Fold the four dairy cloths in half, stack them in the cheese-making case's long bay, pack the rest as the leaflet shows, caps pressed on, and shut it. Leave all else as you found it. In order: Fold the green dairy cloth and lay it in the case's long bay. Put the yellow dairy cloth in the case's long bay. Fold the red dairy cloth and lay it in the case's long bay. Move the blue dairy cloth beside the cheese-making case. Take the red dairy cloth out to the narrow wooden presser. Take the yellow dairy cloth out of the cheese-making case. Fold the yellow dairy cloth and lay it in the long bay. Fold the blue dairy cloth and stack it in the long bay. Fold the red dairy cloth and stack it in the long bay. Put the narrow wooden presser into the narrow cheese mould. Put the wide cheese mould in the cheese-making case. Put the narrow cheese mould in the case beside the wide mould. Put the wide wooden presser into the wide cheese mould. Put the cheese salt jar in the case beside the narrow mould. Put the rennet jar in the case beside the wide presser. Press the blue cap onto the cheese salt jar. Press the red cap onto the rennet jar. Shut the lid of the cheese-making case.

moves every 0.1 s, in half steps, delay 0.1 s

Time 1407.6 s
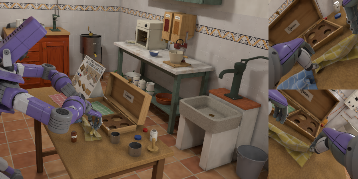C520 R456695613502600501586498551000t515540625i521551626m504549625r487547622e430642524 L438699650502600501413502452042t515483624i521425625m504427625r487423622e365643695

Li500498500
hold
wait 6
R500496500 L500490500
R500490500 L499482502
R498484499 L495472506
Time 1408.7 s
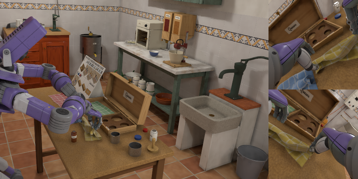C520 R456695613502600500586498551000t515540625i521551626m504549625r487547622e430642524 L438698650502600501413502452047t515484624i521422625m504422625r487422622e365642695

R498478499 L494468508e497478509
R498472501 L493466511498498499500e490478515
R496468501 L489470512493498496500e479486521
R496464499 L486474515488498493500
R496460499 L482480516485500492500
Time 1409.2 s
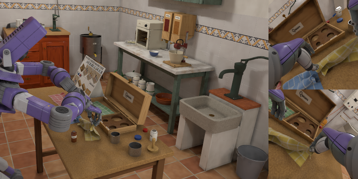C520 R456688613502600501586498551000t515540625i521551626m504549625r487547622e430639524 L435690653504600497413503451047t515484624i521422625m504422625r487422622e362638698

R494458502 L480484518483500492500
R494458502 L480486518483498492500
R494456502 L480486518483498492500
R496456501e504474501 L482486516484498494500
R494458502e504476501 L482488516484498494500
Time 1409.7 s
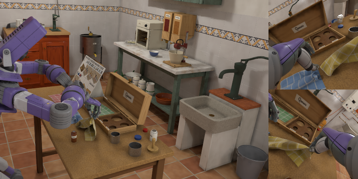C520 R454677613502600501586498551000t515540625i521551626m504549625r487547622e431635524 L431686657511598483414501450047t515484624i521422625m504422625r487422622e351639706

R496460501 L483490513485498492500
R496462501 L484492511485498490500
R496460499 L486492508485500490500
R496462499 L487496506485500492500
R496464501 L488496503485500492500
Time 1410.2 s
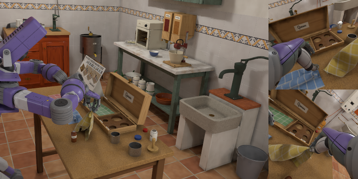C520 R453666613502600501586498551000t515540625i521551626m504549625r487547622e432630524 L427683659519593469414500448047t515484624i521422625m504422625r487422622e340640711

R498466501 L488500503483500491500
R498466499 L488500503485500490500e463504509
R496466499 L490498503485500492500
R496466499 L490498501485500492500
R498466499 L490502501485500490500
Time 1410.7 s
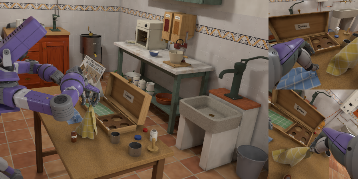C520 R452657613502600501586498551000t515540625i521551626m504549625r487547622e432626525 L424682660526586457414500448047t515484624i521422625m504422625r487422622e331642713

R498466499 L490500501485500490500
R498470499 L490500501485500492500
R498474501 L492500502488500493500
R500482500 L494500502492500494500
R500488500 L496498501495500497500
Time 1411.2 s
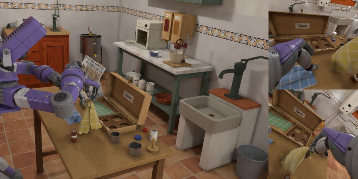C520 R451649613502600501586498551000t515540625i521551626m504549625r487547622e433623527 L422682659532578446414500448047t515484624i521422625m504422625r487422622e323644714

L498500499498500499500
hold
R500500500
hold
hold
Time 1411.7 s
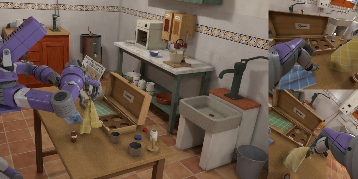C520 R451648612502600500586498551000t515540625i521551626m504549625r487547622e433623527 L422682659533577445414500448047t515484624i521422625m504422625r487422622e321645715

hold
hold
hold
hold
hold
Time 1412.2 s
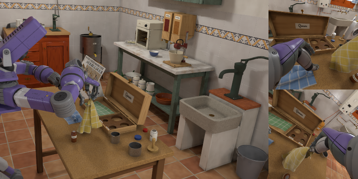C520 R451648612502600500586498551000t515540625i521551626m504549625r487547622e433623527 L422682659533577445414500448047t515484624i521422625m504422625r487422622e321645715

hold
hold
hold
hold
hold
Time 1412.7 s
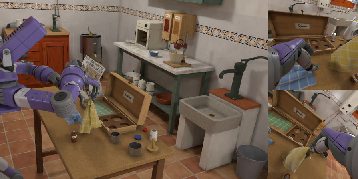C520 R451648612502600500586498551000t515540625i521551626m504549625r487547622e433623527 L422682659533577445414500448047t515484624i521422625m504422625r487422622e321645715

hold
hold
hold
hold
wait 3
R500490500498500499500
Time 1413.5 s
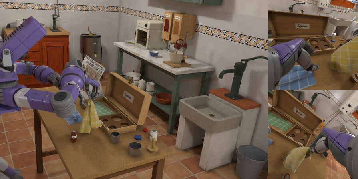C520 R451648612502600500586498551000t515540625i521551626m504549625r487547622e433623527 L422682659533577445414500448047t515484624i521422625m504422625r487422622e321645715

R502480499495500497500
R504468501493500496500
R505460503493500496500
R505456503491500497500e504466522
R506456500488500495500
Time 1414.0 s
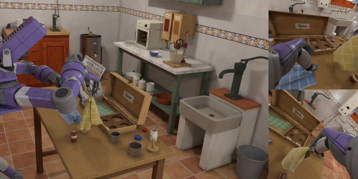C520 R452641613504600495586499551000t515540625i521551626m504549625r487547622e434620530 L422682659533577445414500448047t515484624i521422625m504422625r487422622e321645715

R506460500488500493500
R504468501488500493500
R504476499487500491500
R505482496485500492500
R503488497485500490500
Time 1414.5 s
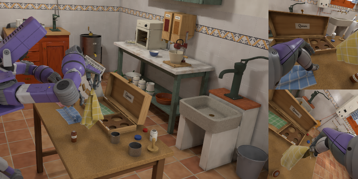C520 R454632612510598483586500551000t515541625i521551626m504549625r487547622e434612536 L422682659533577445414500448047t515484624i521422625m504422625r487422622e321645715

R503494495485500490500e498478513
R503496495485500490500
R505494494485500490500e495472510
R503496497485500492500
R503496497485500492500e495476512
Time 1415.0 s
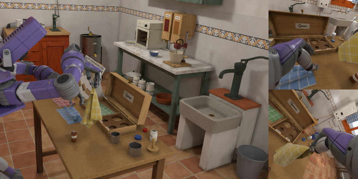C520 R455630610519593470586500551000t516541625i521551626m504549625r487547622e434607540 L422682659533577445414500448047t515484624i521422625m504422625r487422622e321645715

R503498495485500490500
R505496494485500490500e494476508
R503496495485500490500
R503496495485500490500e493474511
R503498495485500492500
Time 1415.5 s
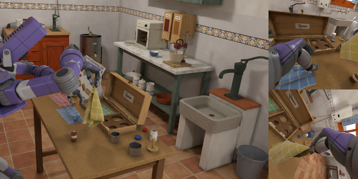C520 R456629608526586457586500551000t516541625i521551626m504549625r487547622e433601543 L422682659533577445414500448047t515484624i521422625m504422625r487422622e321645715

R505496494485500492500e493478511
R505496494485500490500
R503496495485500490500e493480512
R503498495485500490500e491476513
R503498497485500490500
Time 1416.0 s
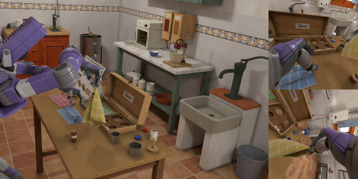C520 R458628606533577445586500551000t516542625i521552626m504549625r487547622e431596546 L422682659533577445414500448047t515484624i521422625m504422625r487422622e321645715

R505498494485500490500
R505496494485500492500
R503496495485500492500e495488512
R503498495485500492500
R503498495487500491500e495488510
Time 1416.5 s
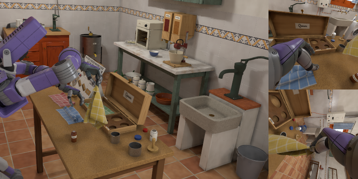C520 R459626605539565435586500551000t516542625i521552626m504549625r487547622e430592549 L422682659533577445414500448047t515484624i521422625m504422625r487422622e321645715

R503498497487500491500e492482509
R501498498490500495500
R501500498495500497500e493486504
hold
hold
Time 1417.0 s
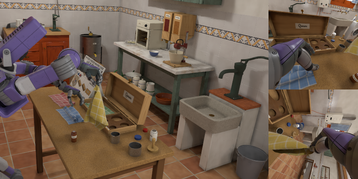C520 R460626603542557430586500551000t516542625i521552626m504549625r487547622e428589551 L422682659533577445414500448047t515484624i521422625m504422625r487422622e321645715

hold
hold
hold
hold
hold
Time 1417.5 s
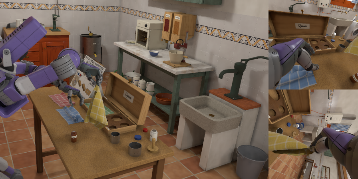C520 R460626603542557430586500551000t516542625i521552626m504549625r487547622e428588551 L422682659533577445414500448047t515484624i521422625m504422625r487422622e321645715

hold
hold
hold
hold
hold
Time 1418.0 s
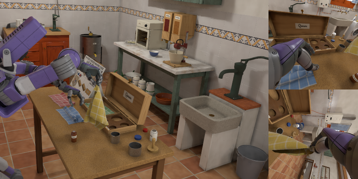C520 R460626603542558430586500551000t516542625i521552626m504549625r487547622e428588551 L422682659533577445414500448047t515484624i521422625m504422625r487422622e321645715

hold
hold
hold
hold
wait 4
R501500502 L501498498499496498500
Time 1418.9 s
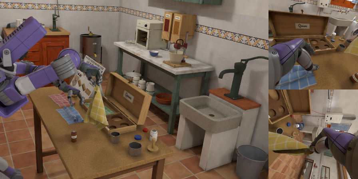C520 R460626603542558430586500551000t516542625i521552626m504549625r487547622e428588551 L422682659533577445414500448047t515484624i521422625m504422625r487422622e321645715

R502500506499502498500 L502496493498492499500
R504500507499504498500 L502494487497490497500
R505500509500506500500 L504492484497486497500
R505500511500506500500 L503492482497484497500
R506500513500506500500 L505490482498484494500
